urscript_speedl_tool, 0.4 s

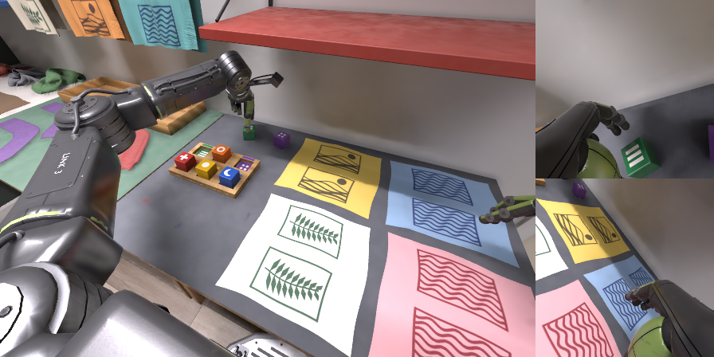R 371 296 144, 0 100 -1, 0 1 100, 96, tips 15 -12 123, 21 106 124, 4 106 125, -13 107 122, -28 104 102. L -64 366 626, 0 100 1, 0 1 -100, 68, tips 15 -5 125, 24 -88 126, 6 -88 125, -10 -41 66, -21 -39 60. Base. Head 25 45. Camera 426, 0 71 71, 100 0 0

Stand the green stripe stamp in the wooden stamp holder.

speedl(in_tool([0.000, 0.000, 0.000, 0.00, 0.00, 0.00]), a=5) # right
rq_move(0) # right
set_thumb([0.000, 0.000, 0.000]) # right
set_index([0.000, 0.000, 0.000]) # right
set_middle([0.000, 0.000, 0.000]) # right
set_ring([0.000, 0.000, 0.000]) # right
set_little([0.000, 0.000, 0.000]) # right
speedl(in_tool([-0.001, -0.001, 0.056, 0.00, 0.02, 0.02]), a=5) # left
rq_move(75) # left
set_thumb([0.000, 0.000, 0.000]) # left
set_index([0.000, 0.000, 0.000]) # left
set_middle([0.000, 0.000, 0.000]) # left
set_ring([0.000, 0.000, 0.000]) # left
set_little([0.000, 0.000, 0.000]) # left
set_base([0.000, 0.000, 0.000])
set_head([0.00, 0.00])
